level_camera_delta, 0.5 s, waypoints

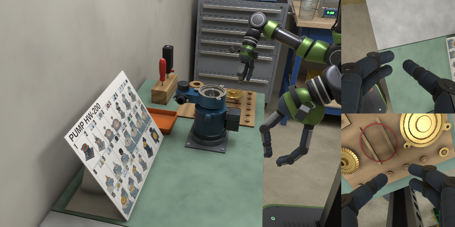R 325 617 1311, 0 100 0, 56 0 83, 29, tips 0 -24 145, 12 22 147, -12 23 146. L 234 446 569, -36 91 -23, -83 -20 51, 13, tips 0 15 145, 12 -14 147, -12 -15 147. Base. Camera 740, 1 52 85, 100 -2 0

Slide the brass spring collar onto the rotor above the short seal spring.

R562565592501500500499t500500500i500500500m500500500 L500500500500500500499t500499499i500500500m500500500 B500500500
